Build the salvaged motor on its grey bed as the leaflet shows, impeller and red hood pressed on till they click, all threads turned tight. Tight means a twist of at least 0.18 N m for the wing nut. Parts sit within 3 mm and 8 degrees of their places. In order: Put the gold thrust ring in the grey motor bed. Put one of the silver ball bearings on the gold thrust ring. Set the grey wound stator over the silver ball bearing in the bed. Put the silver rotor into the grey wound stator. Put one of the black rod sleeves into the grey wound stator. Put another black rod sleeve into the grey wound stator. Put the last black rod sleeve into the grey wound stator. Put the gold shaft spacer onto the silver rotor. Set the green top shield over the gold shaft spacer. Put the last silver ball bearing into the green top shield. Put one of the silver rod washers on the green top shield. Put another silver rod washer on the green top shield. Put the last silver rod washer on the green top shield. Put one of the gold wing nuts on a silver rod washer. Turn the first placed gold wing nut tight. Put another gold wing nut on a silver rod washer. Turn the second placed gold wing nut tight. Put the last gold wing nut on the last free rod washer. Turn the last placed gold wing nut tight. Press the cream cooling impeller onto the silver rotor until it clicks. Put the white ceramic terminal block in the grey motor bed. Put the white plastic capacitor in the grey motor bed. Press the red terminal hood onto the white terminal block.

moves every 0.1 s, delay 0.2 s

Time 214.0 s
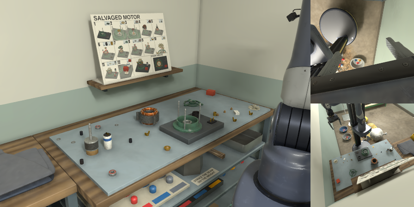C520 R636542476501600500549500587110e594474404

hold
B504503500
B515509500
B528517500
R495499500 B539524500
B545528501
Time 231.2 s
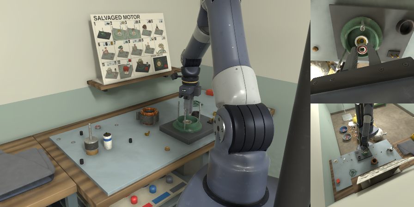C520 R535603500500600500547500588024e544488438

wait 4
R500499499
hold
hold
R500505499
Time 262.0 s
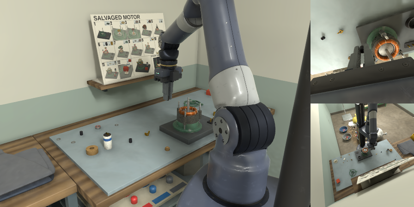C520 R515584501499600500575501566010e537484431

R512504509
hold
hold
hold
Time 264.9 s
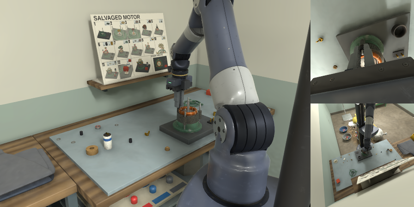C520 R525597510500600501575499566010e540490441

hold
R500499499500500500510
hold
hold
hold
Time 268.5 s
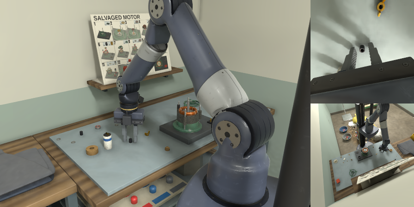C520 R476621476500600501599500486030e510497435

R501499499500500500469
hold
hold
R500499500
hold
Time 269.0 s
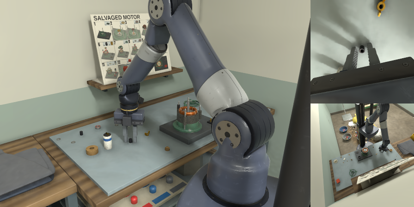C520 R475621476500600501599500486021e510497435

hold
hold
hold
R511487502
R521475504
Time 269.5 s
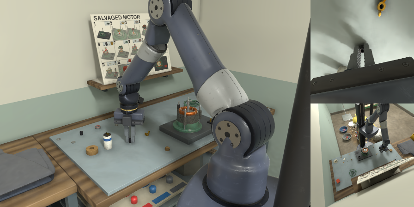C520 R475621476500600501599500486011e510497435

R531468506
R536468507
R539467507
R539467507
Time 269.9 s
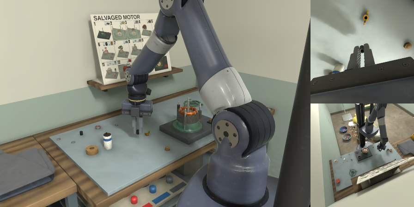C520 R485610478500600501599500486011e517491432

R541468508
R542470508
R543472508
R543475508
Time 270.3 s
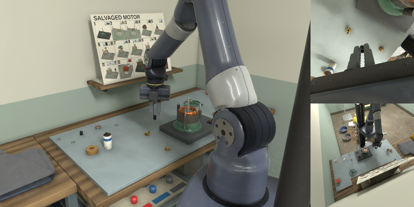C520 R502596481500600501599500485011e530483426

R545476509
R543479509
R534488507
R524497505
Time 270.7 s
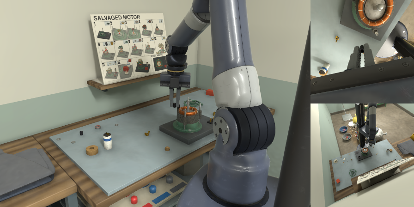C520 R521586485500600501599500485011e540478420

R512501503
R504501501
hold
hold
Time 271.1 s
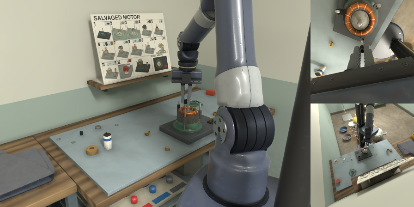C520 R530584487500600500599500485011e544478419

R500506500
R500512500
R500512500
R500509500
R500508499
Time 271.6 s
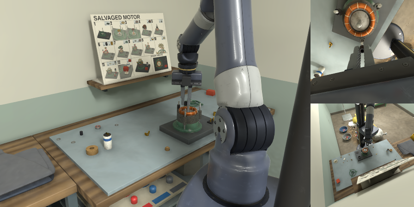C520 R530587487500600500599500485011e544478421

R500507499
R500504500
hold
hold
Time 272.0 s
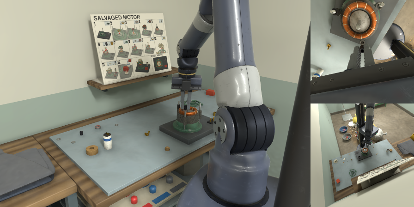C520 R530591487500600501599500485011e544479423

hold
R500507499
R500514499
R500516500
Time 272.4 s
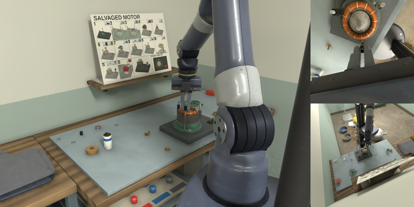C520 R530591487500600501599500485011e544479423

R500513500
R500508499
hold
hold
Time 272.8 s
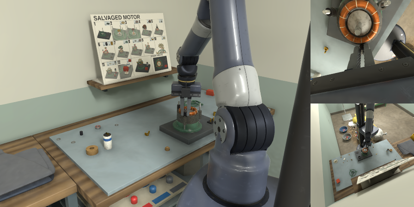C520 R530598487500600500599500486011e543481427

hold
R501499500500500500510
R501499500500500500509
hold
hold
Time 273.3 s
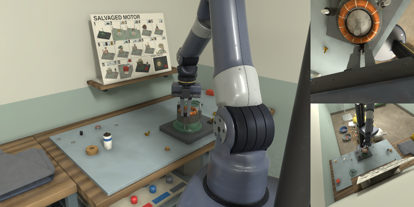C520 R530598487500600501599500485017e543481427

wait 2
R500484500
R499467500
R495458500500498500500
R487461500500494500500
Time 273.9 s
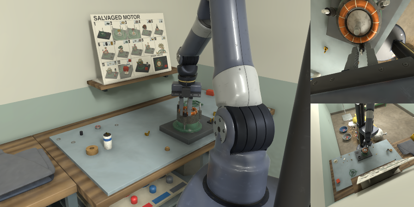C520 R530595487500600500599500485020e543481425

R472482501500487500500
R457504502500480500503
R449515503500477500500
R449516503500476501500
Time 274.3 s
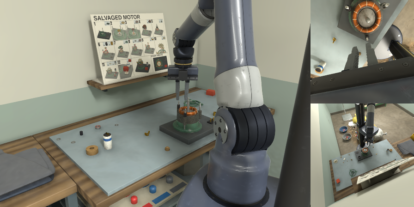C520 R524581487500600501600500495020e543478418

R449516502500476501500
R449516502500476500500
R450516502500477500500
R451515502500477501503
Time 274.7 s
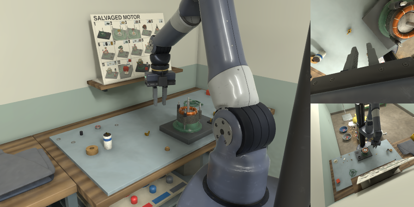C520 R502588489500600501595500530023e532482425

R450515502500476501500
R449515502500476501500
R450515502500477501500
R450516502500477501500
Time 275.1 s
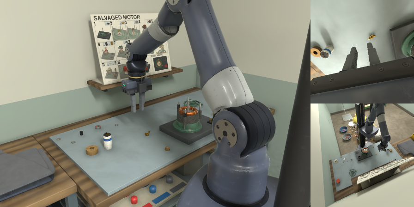C520 R480594490500600500578499562026e520490432

R451515502500477501500
R451515502501477501503
R450515502501476501500
R450515502500476501500
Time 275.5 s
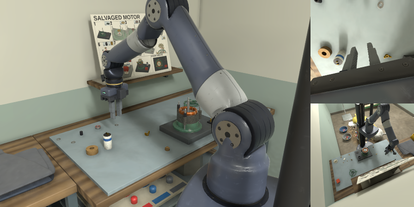C520 R458601491500600500553500585026e507501437

R450515502500477501500
R452515502500478501500
R460515502501481501500
R471514502501486501500
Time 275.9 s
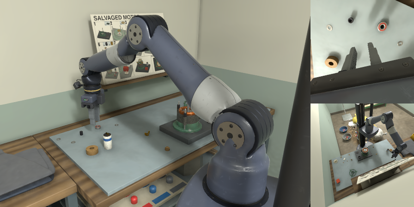C520 R435608492500600500519500598029e493516440

R485508500500492500500
R496502500
hold
R501499500
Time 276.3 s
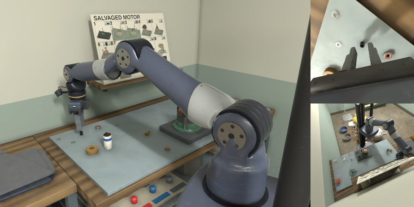C520 R422614493500600500498500600029e485531442

R501501500
R501507500
R502513500501500501500
R502515500
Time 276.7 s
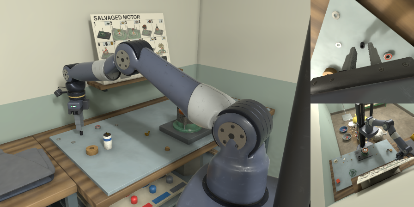C520 R422614493500600500497500600029e485532442

R502512499
R501507499
hold
hold
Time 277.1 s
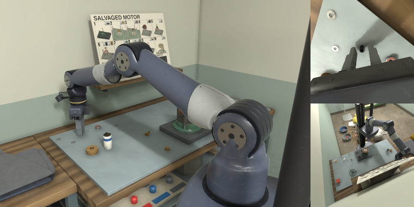C520 R422620493499600501497499600029e484533442

R501499500500500500471
hold
hold
hold
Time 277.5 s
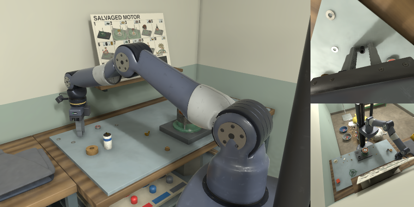C520 R422620493499600501497499600026e484534442

hold
hold
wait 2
R513489501
R527479502
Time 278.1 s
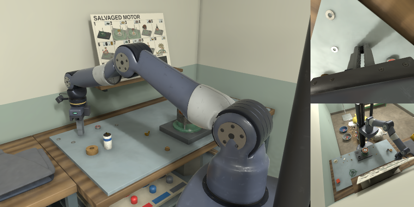C520 R422621493499600501497499600010e484534442

R539473503
R544475502
R547474504
R547474504
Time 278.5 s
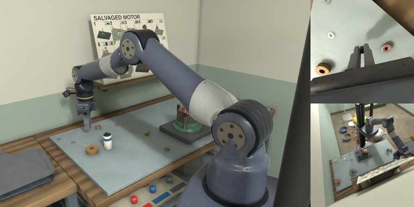C520 R432614494499600501497499600010e491522442

R547475503
R547474503
R547474504
R547475504
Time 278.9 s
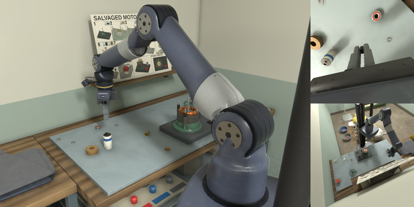C520 R452603495499600501497499600010e503506440

R548475503
R547475503
R547474504
R547474504
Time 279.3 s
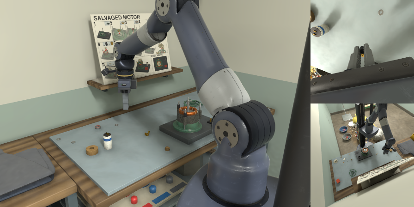C520 R472592497499600501497499600010e516494436

R547475503
R547475503
R547476503
R547478504
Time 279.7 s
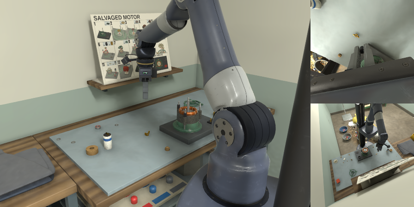C520 R493581498499600500497499600010e529486431

R550484504
R551494504
R551504504
R551512504
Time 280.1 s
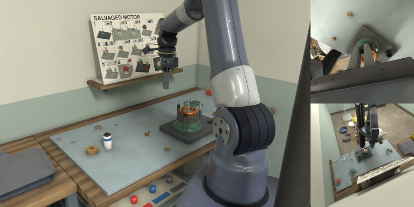C520 R514573500499600500497500600010e539481426

R549517504
R546519503
R537520502
R524519501
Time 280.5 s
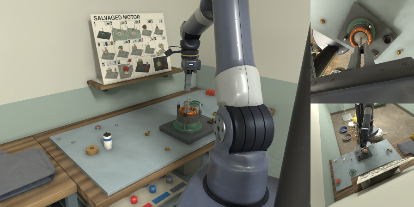C520 R536577502499600500497500600010e546481427

R511512501
R503503500
hold
hold
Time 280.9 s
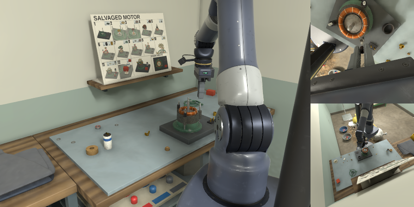C520 R547584503499600500497500600010e550483430

R500506499
R500512498501500500500
R500512498
R499508499
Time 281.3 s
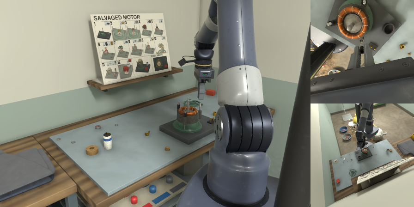C520 R547586502499600500497500600010e550483431

R499507499
R500507499
hold
hold
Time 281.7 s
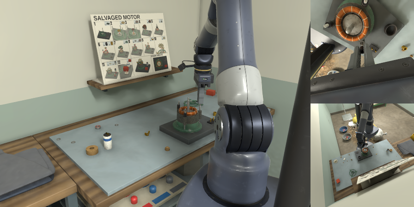C520 R547590502499600501497499600010e550484432

hold
R500507500
R500514500
R500516499
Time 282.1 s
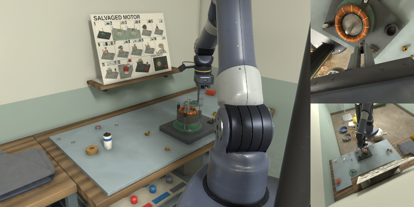C520 R547591502499600501497499600010e550484433

R500513499
R500508499
hold
hold
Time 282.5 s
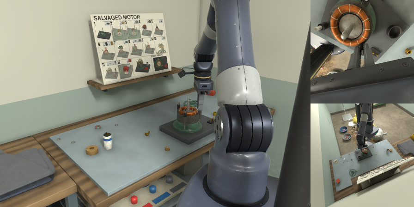C520 R547598502499600501497499600010e550486436

R500499499500500500510
hold
hold
hold
R500500500
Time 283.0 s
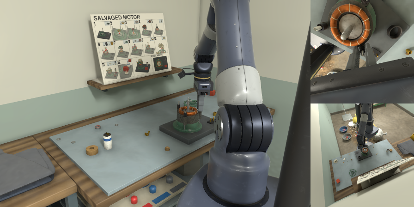C520 R547598502499600501497499600020e550486436

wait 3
R500485499
R500469500
R500458500
R500456500
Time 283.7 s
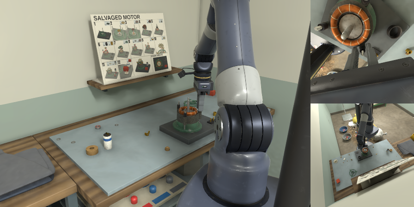C520 R547596502499600501497499600020e550485435

R500464499
R500475500
R500488500
hold
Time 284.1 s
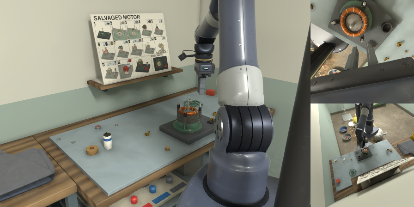C520 R547578502499600501497499600020e550481427

hold
hold
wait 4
B499497500
B495487500
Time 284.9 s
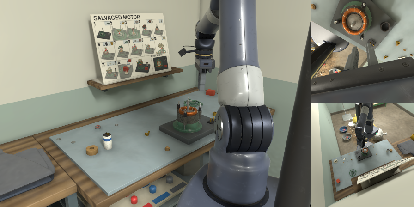C520 R547575502499600501497499600020e550480426

B491474500
R502501502 B486462500
B483452500
B481446501
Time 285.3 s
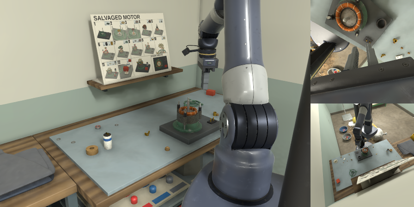C520 R553575507500600501497499600020e554480430

B480445501
B480446500
B482450500
B486459500
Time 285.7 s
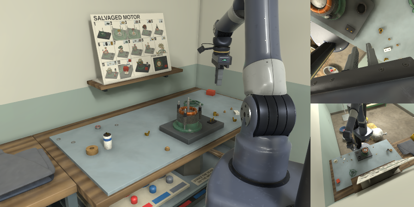C520 R572576523500600501497499600020e572480445

B490470500
B494483500
hold
hold
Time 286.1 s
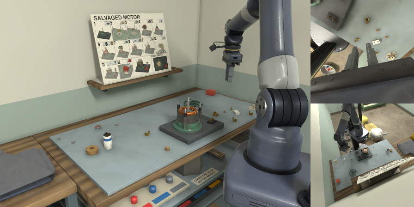C520 R585576535499600501497499600020e587480458

hold
hold
hold
hold
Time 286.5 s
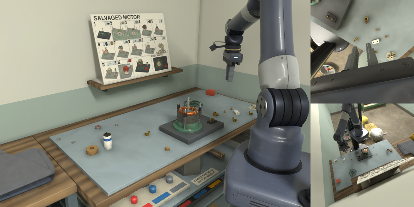C520 R585576535499600501497499600020e588480459

R495514503500503500503
R489530506500507500506
R486542508499510499500
R485548509500511499503
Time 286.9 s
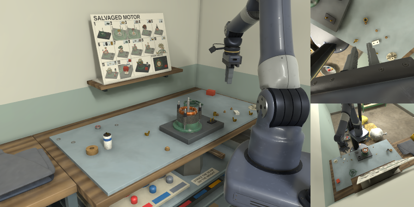C520 R584580536499600501500499600026e588481460

R484551510500511500500
R484549510500510500500
R488542508501508500500
R491533505501506500500
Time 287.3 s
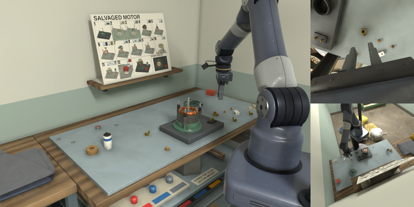C520 R577601540500600500516500599029e584489473

R495518502
R499506500500501500503
hold
hold
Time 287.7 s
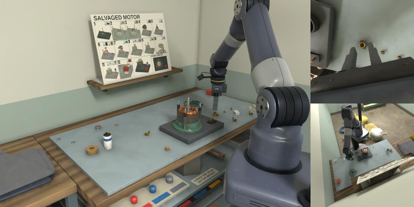C520 R574613543501600500523500597029e581496482

R500499500
hold
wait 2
R500507499
R500514499
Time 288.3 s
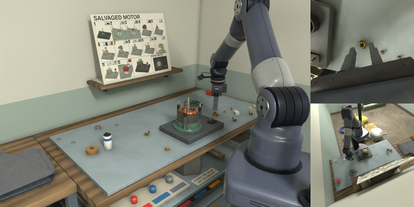C520 R574613543501600500523500597032e581496482

R500517499
R500514499
R500508499
hold
